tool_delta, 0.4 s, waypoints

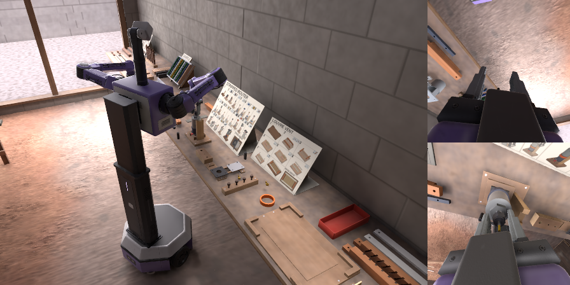R -133 927 1906, 0 100 0, 81 0 -59, 37. L -612 879 2141, 0 100 1, -97 0 24, 52. Base. Camera 1131, 0 52 85, 100 1 0

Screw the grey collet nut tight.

R501501500500500500463 L500500500
